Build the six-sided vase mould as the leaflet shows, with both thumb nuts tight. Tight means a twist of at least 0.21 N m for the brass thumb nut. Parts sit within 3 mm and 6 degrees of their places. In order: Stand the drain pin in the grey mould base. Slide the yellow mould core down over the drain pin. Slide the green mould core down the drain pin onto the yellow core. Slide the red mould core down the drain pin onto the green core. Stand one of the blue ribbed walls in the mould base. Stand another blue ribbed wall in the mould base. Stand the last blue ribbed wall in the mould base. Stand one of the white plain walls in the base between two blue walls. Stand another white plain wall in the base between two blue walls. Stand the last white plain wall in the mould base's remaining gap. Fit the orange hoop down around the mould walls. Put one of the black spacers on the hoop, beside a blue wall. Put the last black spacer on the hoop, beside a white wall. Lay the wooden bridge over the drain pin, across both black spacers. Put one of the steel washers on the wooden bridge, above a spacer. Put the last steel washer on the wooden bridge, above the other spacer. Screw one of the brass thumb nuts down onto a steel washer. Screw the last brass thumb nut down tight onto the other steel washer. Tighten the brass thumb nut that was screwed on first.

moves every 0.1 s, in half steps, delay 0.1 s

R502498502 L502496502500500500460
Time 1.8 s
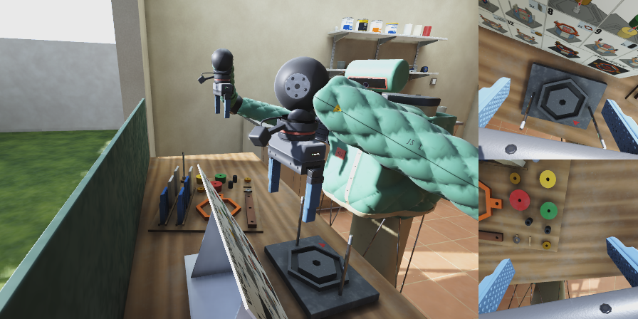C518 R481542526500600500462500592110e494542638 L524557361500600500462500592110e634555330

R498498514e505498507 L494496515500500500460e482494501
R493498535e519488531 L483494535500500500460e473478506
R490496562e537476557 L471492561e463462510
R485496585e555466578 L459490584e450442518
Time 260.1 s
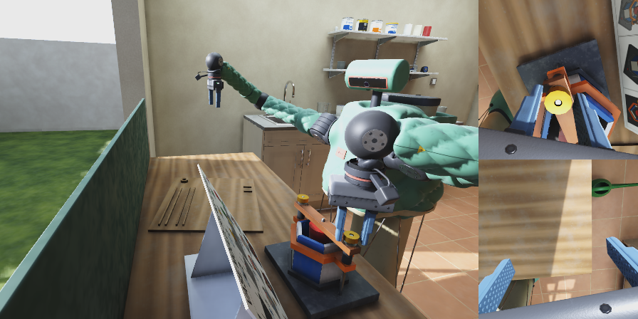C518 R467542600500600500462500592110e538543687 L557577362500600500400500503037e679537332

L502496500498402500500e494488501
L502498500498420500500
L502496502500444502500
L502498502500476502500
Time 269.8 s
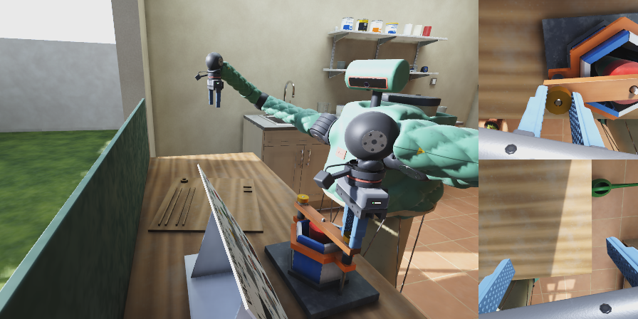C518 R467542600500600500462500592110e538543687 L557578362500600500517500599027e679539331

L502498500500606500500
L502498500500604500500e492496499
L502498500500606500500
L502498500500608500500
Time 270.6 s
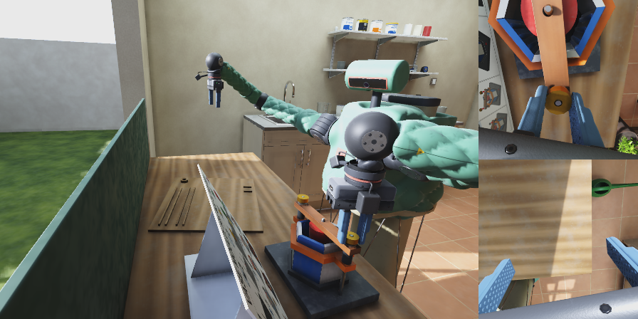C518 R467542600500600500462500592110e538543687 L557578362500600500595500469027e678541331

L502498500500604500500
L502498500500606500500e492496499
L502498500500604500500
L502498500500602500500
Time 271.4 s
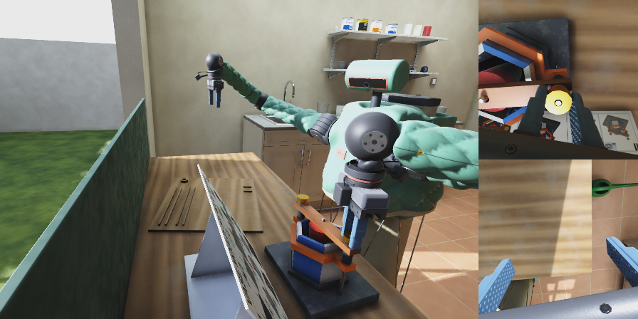C518 R467542600500600500462500592110e538543687 L557578362500600500492500400027e678542331

hold
hold
L502498500500500500515
L502498500500500500510
hold
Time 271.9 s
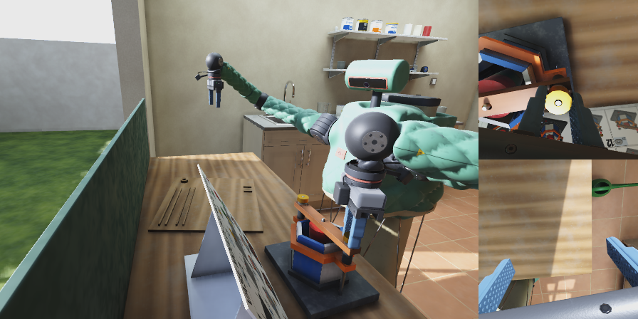C518 R467542600500600500462500592110e538543687 L557578362500600500491500400037e678542331

hold
hold
hold
L504496501500476500500
L504498501500434500500
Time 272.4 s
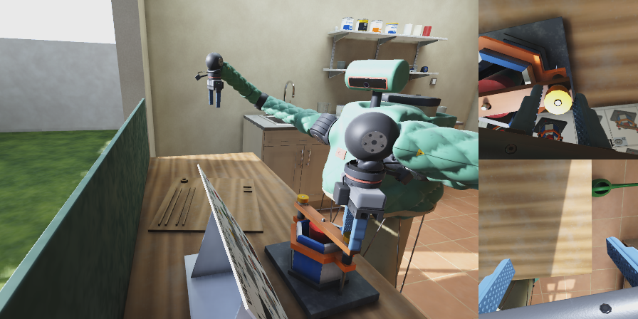C518 R467542600500600500462500592110e538543687 L557578362500600500494500400037e678542331

L502498500500404500500e492492499
L502498500500394500500
L502496500500396500500e492488501
L502498500500396500500
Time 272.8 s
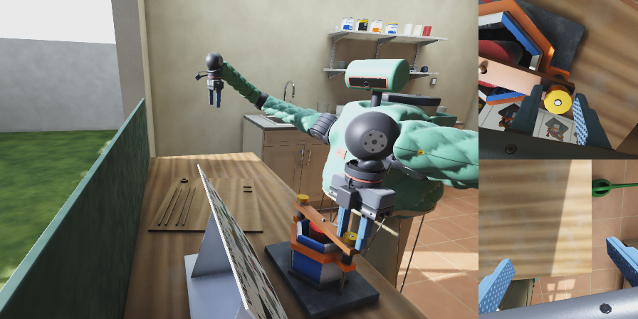C518 R467542600500600500462500592110e538543687 L558578362500600500561500420037e679541331

L502496502500396500500
L502498502500394500500e492492499
L502498500500396500500
L502498500500396500500
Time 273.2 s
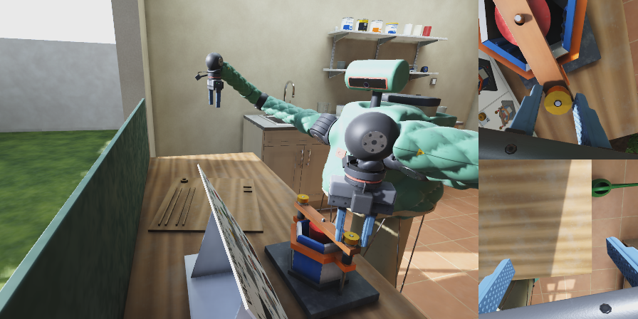C518 R467542600500600500462500592110e538543687 L557578362500600500600500497037e679541331

L502498500500394500500e492488501
L502498500500396500500
L502496502500396500500
L502498502500396500500e492494499
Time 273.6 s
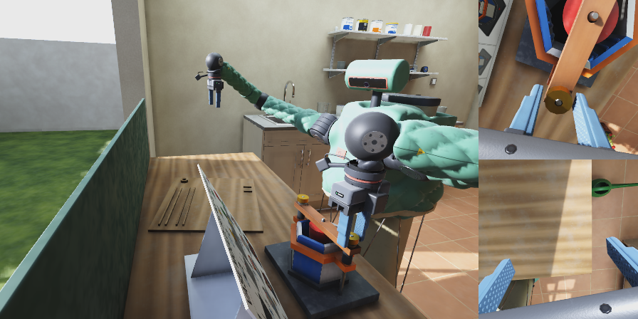C518 R467542600500600500462500592110e538543687 L557578362500600500578500562037e679540331

L502498500500394500500
L502498500500394500500e494488501
L504498499500396500500
L502496500500396500500
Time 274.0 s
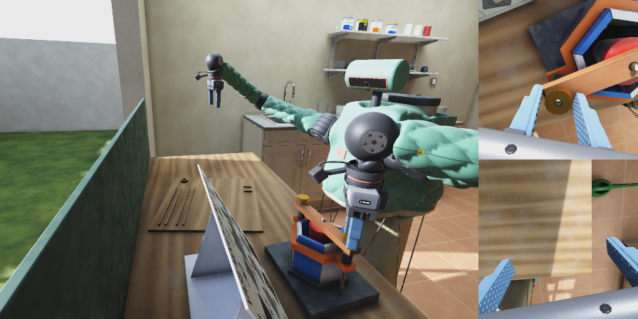C518 R467542600500600500462500592110e538543687 L557578362500600500509500600037e679539331

L502498500500396500500e492492499
L502498502500394500500
L502498502500396500500e494488501
L504498499500394500500
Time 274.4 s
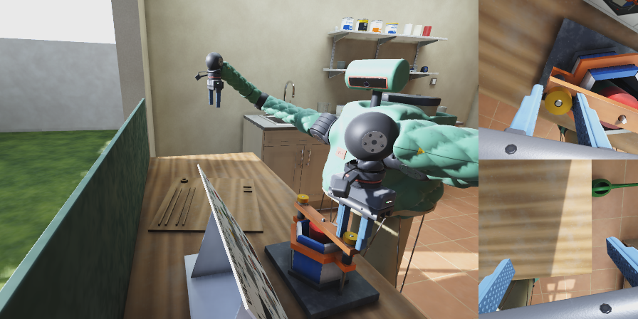C518 R467542600500600500462500592110e538543687 L557578362500600500435500576037e679538331

L502496500500396500500
L502498500500394500500e492488501
L502498500500396500500
L502496502498394500500
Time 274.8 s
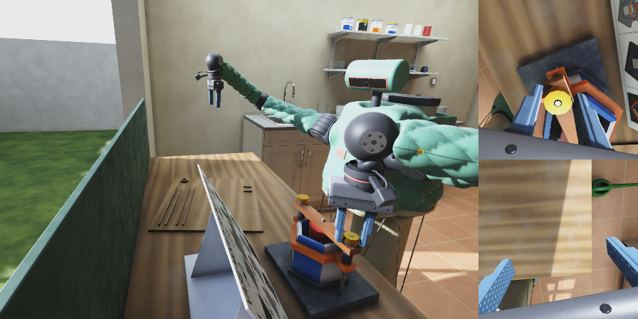C518 R467542600500600500462500592110e538543687 L557578362500600500400500497037e679537332

L502498502498404500500e494492499
L502498500500420502500
L502496500500446502500
L504498499500476500500
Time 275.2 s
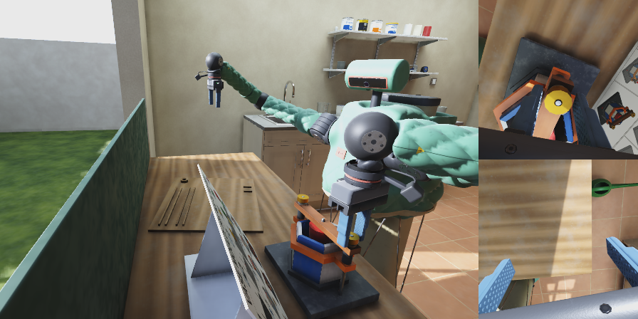C518 R467542600500600500462500592110e539543687 L557578362500600500418500443037e679537332

L502498500500494500500
hold
L502498502500500500463
hold
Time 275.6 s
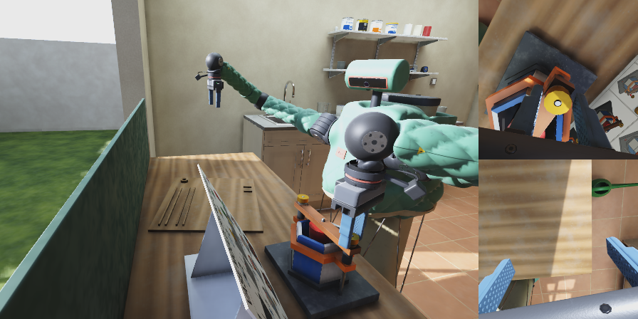C518 R467542600500600500462500592110e538543687 L557578362500600500421500438037e679537332

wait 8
L504496501
hold
hold
hold
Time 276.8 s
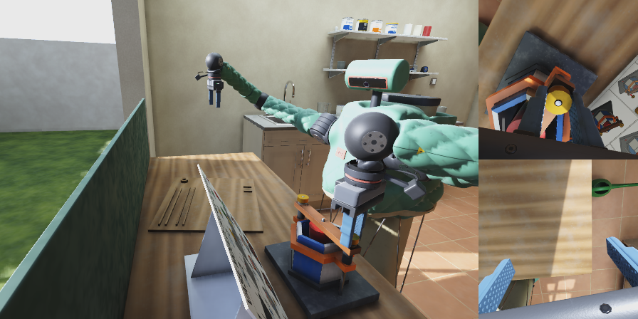C518 R467542600500600500462500592110e539543687 L557578362500600500421500438027e679537332

L504496501500546500500e492490501
L504496501500590500500
L504496501500604500500
L502496502500604500500e489500498
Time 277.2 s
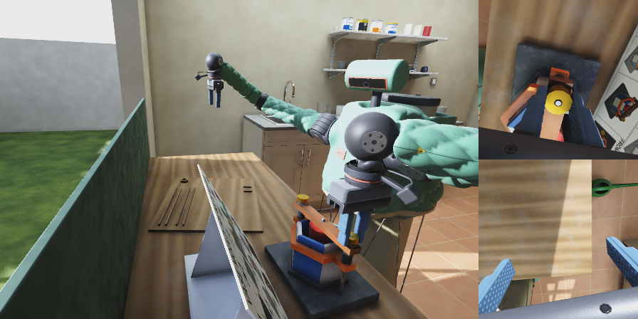C518 R467542600500600500462500592110e539543687 L557578362500600500401500486027e679538332

L502496502500606500500
L504496501500606500500e490496500
L504496501500606500500
L504496501500606500500
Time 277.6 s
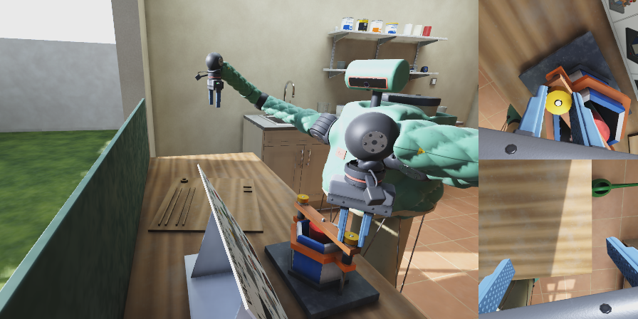C518 R467542600500600500462500592110e539543687 L557578362500600500422500562027e679538331

L504496501500604500500e490496500
L502496502500604500500
L502496502500604500500
L502496502500606500500e490496500
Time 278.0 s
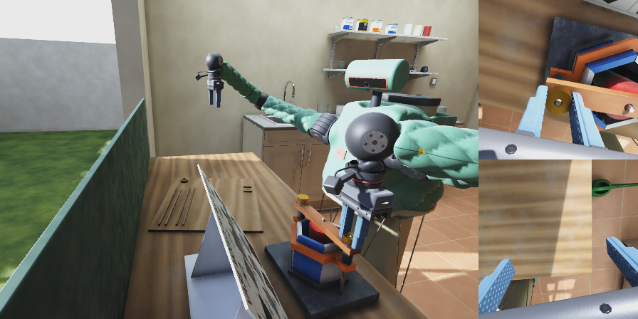C518 R467542600500600500462500592110e539543687 L557578362500600500499500600027e679539331

L502496502500606500500
L504496501500606500500
L504496501500606500500e490496500
L502496502500604500500
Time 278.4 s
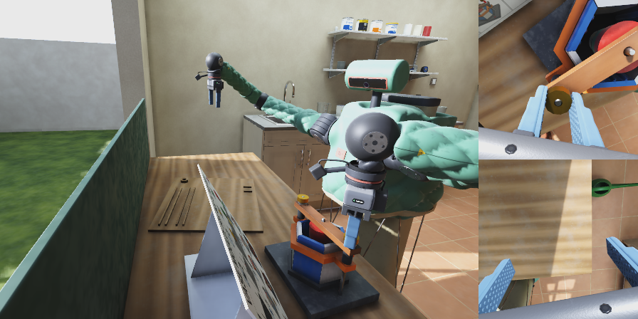C518 R467542600500600500462500592110e538543687 L557578362500600500571500570027e679540331

L502496502500606500500
L502496502500606500500e488500498
L502496502500606500500
L502496502500606500500e490494500
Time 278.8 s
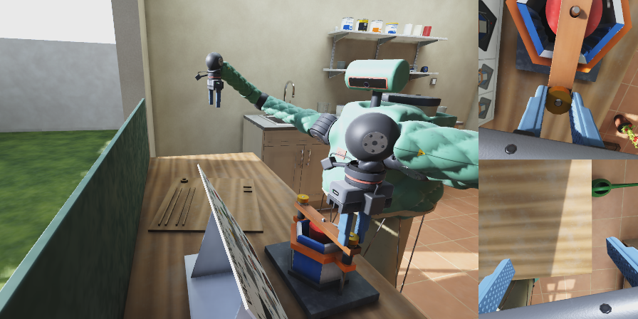C518 R467542600500600500462500592110e538543687 L557578362500600500600500508027e679541331

L504496501500608500500
L504496501500608500500
L504496501500606500500e490496500
L502496502500606500500
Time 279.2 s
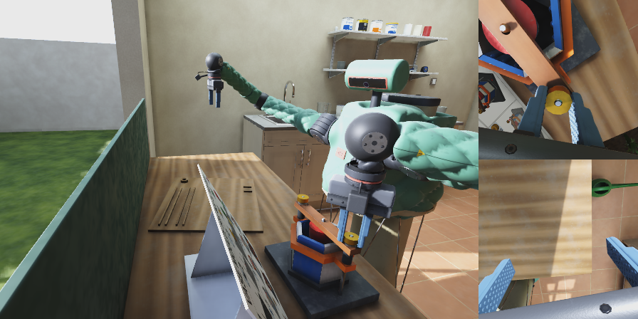C518 R467542600500600500462500592110e539543687 L557578362500600500569500428027e679541331

L502496502500608500500
L504496501500608500500
L502496502498596500500e492494499
L502496500500574500500
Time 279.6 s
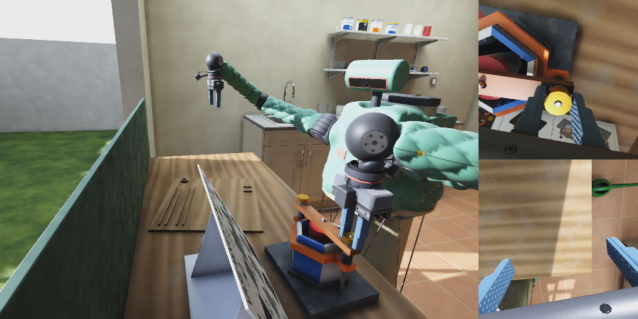C518 R467542600500600500462500592110e538543687 L558578362500600500511500401030e679542331

L500496502500544500500
L500496502500516500500
hold
hold
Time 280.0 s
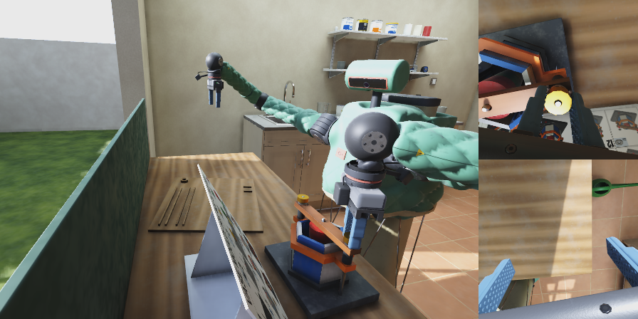C518 R467542600500600500462500592110e538543687 L558578362500600500491500400028e678542331

L502496502500498502515
L502496502500498500509
L502496502500498500500
hold
L502500500500492500500
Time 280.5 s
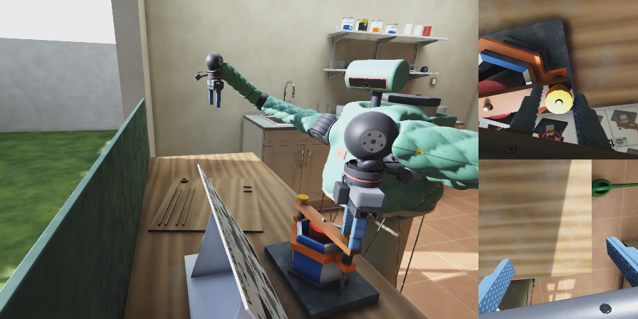C518 R467542600500600500462500592110e538543687 L557578362500600500491500400037e678542331

L502500500500460500500
L502498500500424500500
L504498499500408500500e494488501
L502496500500406502500
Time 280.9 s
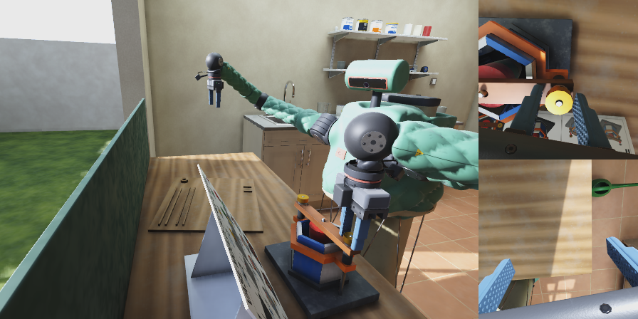C518 R467542600500600500462500592110e538543687 L558578362501600500538500408037e678541331

L502496502500404502500
L502500502500406500500
L502498500500406500500e490492500
L502496500500406500500
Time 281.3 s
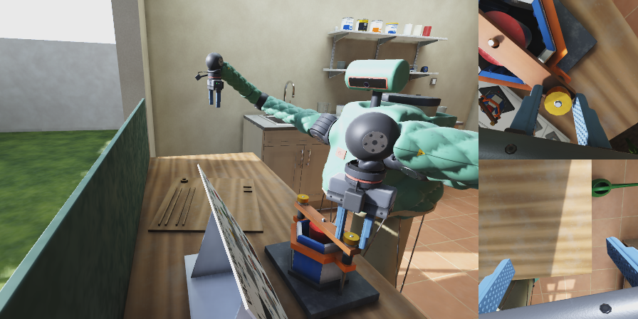C518 R467542600500600500462500592110e538543687 L558578362500600500590500456037e679541331

L504496499500416500500
L502498500500436500500e492490501
L502498500500464500500
hold
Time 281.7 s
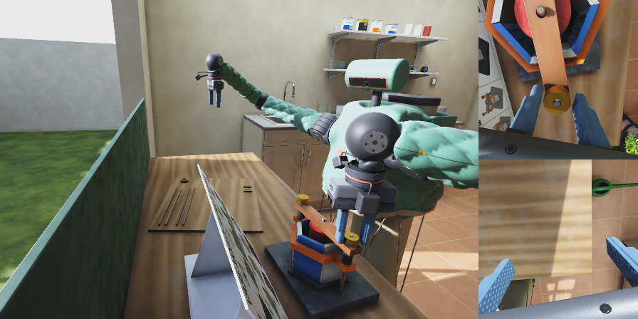C518 R467542600500600500462500592110e538543687 L558578362500600500600500503037e679540331

L502498502500498500500
L502498500500500500463
hold
hold
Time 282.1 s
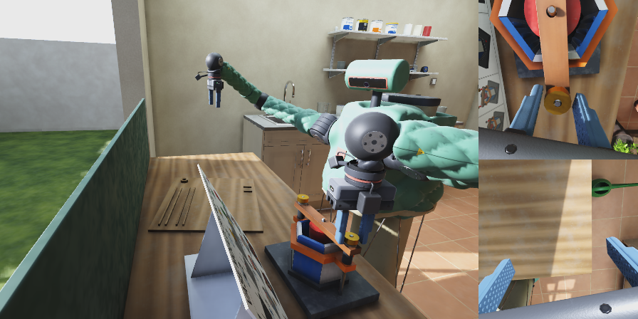C518 R467542600500600500462500592110e538543687 L557578362500600500600500504029e679540331

hold
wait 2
L504498501500542500500
L504498501500586500500
L504498499500600500500e490496500
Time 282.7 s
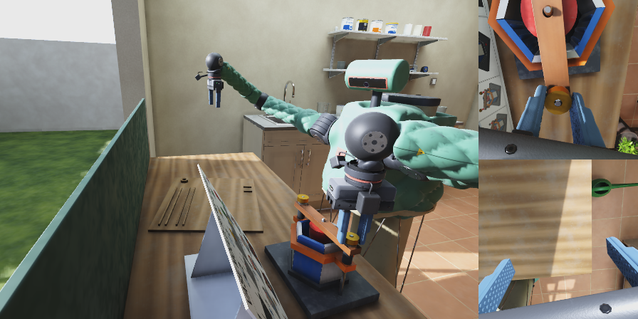C518 R467542600500600500462500592110e538543687 L557578362500600500598500482028e679541331

L502498500500600500500
L502498502500604500500
L502498500500602500500e490496500
L502498500500586500500
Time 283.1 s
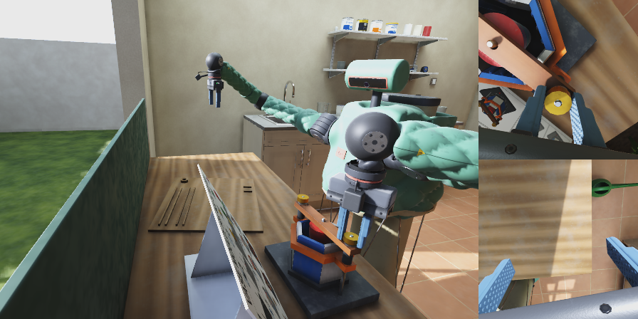C518 R467542600500600500462500592110e538543687 L558578362500600500559500420028e679541331

L502498500500570500500
L502498502500542500500
hold
hold
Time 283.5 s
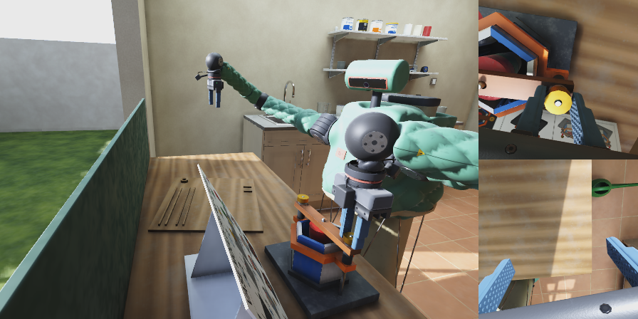C518 R467542600500600500462500592110e538543687 L558578362500600500522500402029e678542331

hold
L502498502500502500514
L502498502500502500508
hold
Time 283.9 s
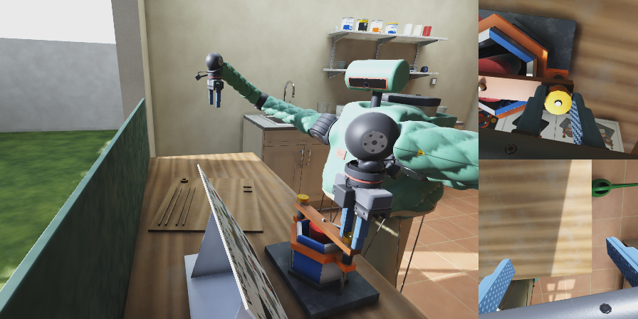C518 R467542600500600500462500592110e538543687 L558578362500600500521500402043e678542331

hold
hold
hold
L502496500500480500500
L502496500500446500500
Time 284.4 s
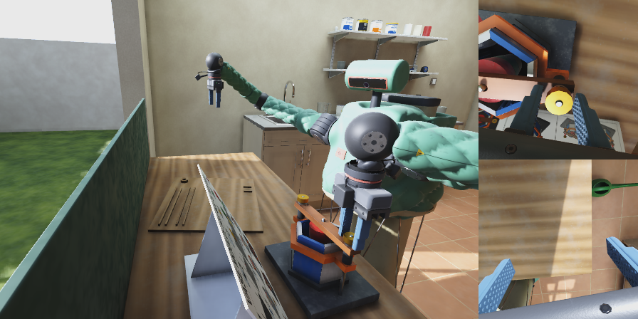C518 R467542600500600500462500592110e538543687 L558578362500600500523500403037e678542331

L502498500500422500500e494494499
L504498499500414500500
L504498499500414500500e494490501
L502498500500414500500
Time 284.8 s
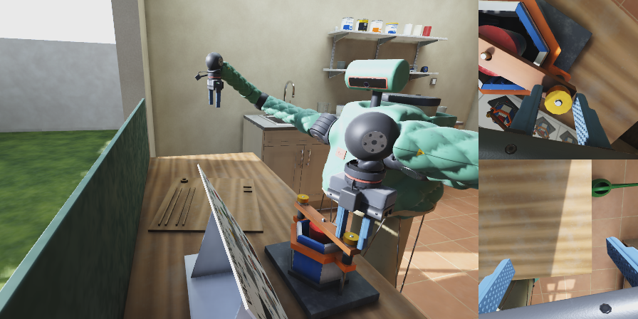C518 R467542600500600500462500592110e538543687 L558578362500600500578500437037e679541331

L500496502498420500500
L502498502500434500500
L502498500500454500500
L502498500500478500500
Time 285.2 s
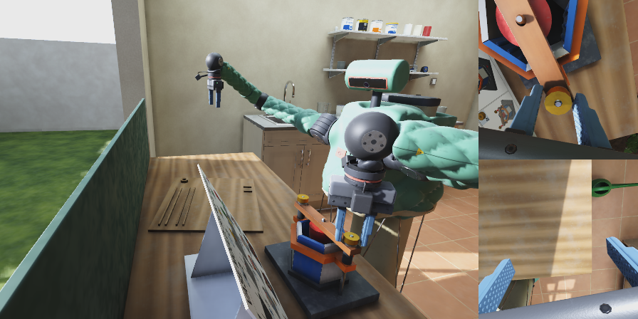C518 R467542600500600500462500592110e538543687 L558578362500600500598500480037e679541331

hold
hold
L504498499500502500463
hold
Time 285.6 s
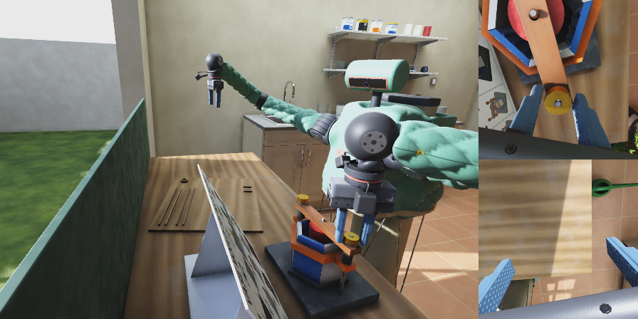C518 R467542600500600500462500592110e538543687 L558578362500600500599500484037e679541331

hold
L502496500
hold
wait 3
L502496500500542500500e492492499
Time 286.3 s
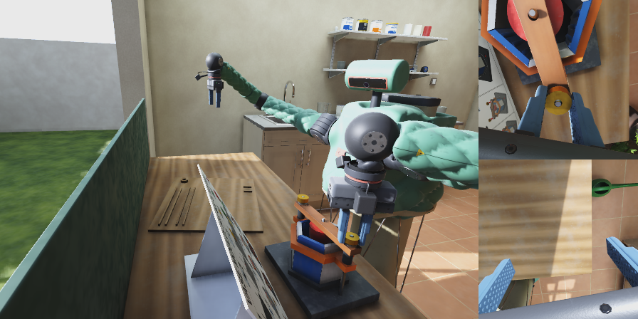C518 R467542600500600500462500592110e538543687 L558578362500600500599500484027e679541331

L502496500500584500500
L502496502500602500500e492494499
L502498502500604500500
L502498502500604500500
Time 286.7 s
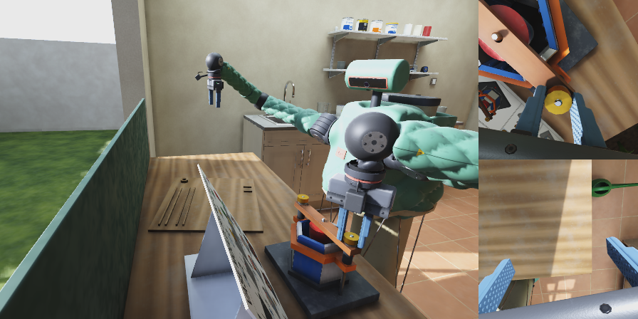C518 R467542600500600500462500592110e538543687 L558578362500600500567500426029e679541331

L502498500500602500500e492496499
L502498500500588500500
L502498502500568500500
L502498502500542500500
